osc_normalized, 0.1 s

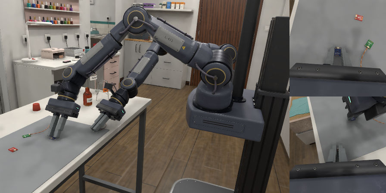R 458 401 15, 25 80 -54, 96 -29 0, 4. L 558 510 16, -2 59 -81, 100 3 0, 17. Camera 10 1087 412, 33 -89 -31, -93 -36 5

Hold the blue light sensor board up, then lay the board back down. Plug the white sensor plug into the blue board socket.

[0.000, 0.000, 0.000, 0.000, 0.000, 0.000, 0.99, 0.000, 0.000, 0.000, 0.000, 0.000, 0.000, 0.99]
